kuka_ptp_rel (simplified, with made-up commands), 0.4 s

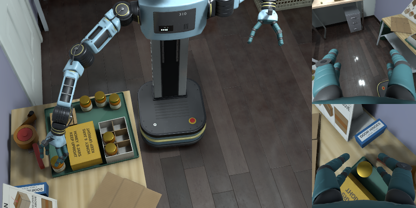R joints 67 52 -61 43 -124 55 -60, 643 -605 909, 47 -35 -81, -59 -81 0, 63, tips 19 -39 131, 19 39 131, -19 40 131, -19 -40 131. L joints 103 134 -60 144 -63 65 -91, 330 367 1185, 80 -18 -57, -25 -97 -4, 112, tips 19 66 131, 19 -66 131, -19 -66 131, -19 66 131. Torso joints 684. Base. Camera 1488 -185 2547, -55 3 -84, 10 99 -3

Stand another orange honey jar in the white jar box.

R: PTP_REL {A1 -1.33, A2 -0.27, A3 -0.19, A4 -0.47, A5 -0.31, A6 -1.82, A7 1.16}
R: GRIP(63.2)
